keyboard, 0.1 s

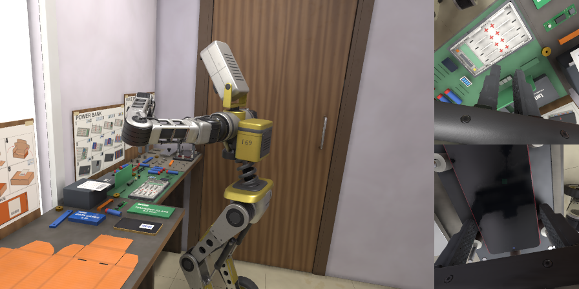R -169 485 1774, 0 100 -1, 98 0 -18, 83. L -290 313 1161, 0 100 0, -85 0 -53, 18. Base. Camera 515, 2 23 97, 100 -7 0

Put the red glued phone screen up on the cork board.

R> r5 z2 L> a8 f6 w6 e3
